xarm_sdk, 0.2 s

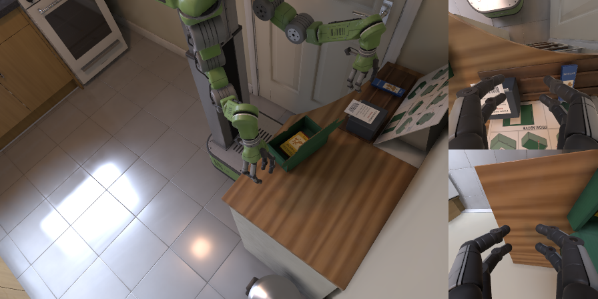R 441 -391 934, 33 -17 -93, 7 98 -16, 42, tips 18 -29 146, 18 29 147, -18 29 147, -18 -29 147. L 522 182 931, 12 -3 -99, 15 99 -1, 64, tips 18 41 147, 18 -39 147, -18 -39 147, -18 38 147. Base. Camera 773 -762 1962, -42 31 -85, 75 64 -14
right.set_servo_cartesian([440.7, -390.5, 933.5, -170.3, 19.6, 179.4])
right.set_gripper_position(281)
right.move_thumb(18.4, -28.9, 146.1)
right.move_index(18.4, 28.9, 147.0)
right.move_middle(-18.4, 29.3, 146.9)
right.move_ring(-18.4, -28.7, 146.7)
left.set_servo_cartesian([521.7, 181.6, 931.1, -179.4, 7.3, 171.3])
left.set_gripper_position(433)
left.move_thumb(18.3, 41.3, 147.3)
left.move_index(18.4, -38.9, 147.2)
left.move_middle(-18.4, -38.7, 147.0)
left.move_ring(-18.4, 37.9, 146.7)
base.move(0.0, 0.0, 0.0)

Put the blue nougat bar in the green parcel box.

right.set_servo_cartesian([440.7, -390.5, 933.4, -170.2, 19.5, 179.3])
right.move_thumb(18.4, -29.3, 146.2)
right.move_index(18.4, 28.7, 147.2)
right.move_middle(-18.4, 29.2, 146.1)
right.move_ring(-18.4, -28.8, 147.0)
left.set_servo_cartesian([553.3, 240.4, 924.3, -180.0, 4.4, 175.2])
left.set_gripper_position(367)
left.move_thumb(18.3, 39.3, 147.3)
left.move_index(18.4, -37.9, 147.2)
left.move_middle(-18.4, -37.7, 147.0)
left.move_ring(-18.4, 36.9, 146.7)
base.move(0.0, -0.1, 0.0)
